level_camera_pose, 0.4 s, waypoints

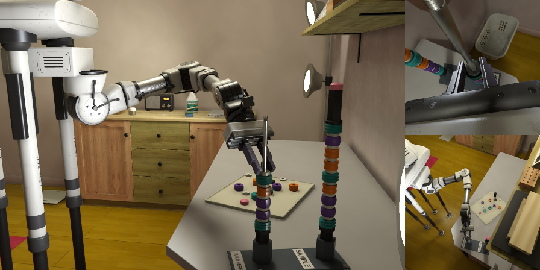R 140 260 855, 31 67 -67, -90 -1 -43, 27. Base. Camera 499, 0 21 98, 100 1 0
R535565464531567433410499457027 B500500500

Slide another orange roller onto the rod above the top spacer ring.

R535565464531567433410499457043
